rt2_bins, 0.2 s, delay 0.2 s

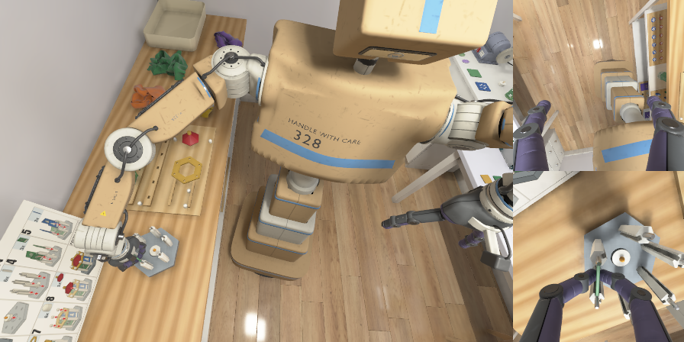R 430 -488 102, -1 1 -100, -94 34 2, 0, tips 0 -9 145, 0 6 146. L 294 183 533, 0 0 -100, 0 -100 0, 126, tips 0 75 146, 0 -74 147. Base. Camera 506 -143 972, -50 -4 -86, -23 97 8

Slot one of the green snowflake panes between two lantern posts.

0 128 128 127 128 128 128 255 128 128 128 128 128 128 128 128 128 128 128 128 0 128 128 128 128 128 128 128 128 128
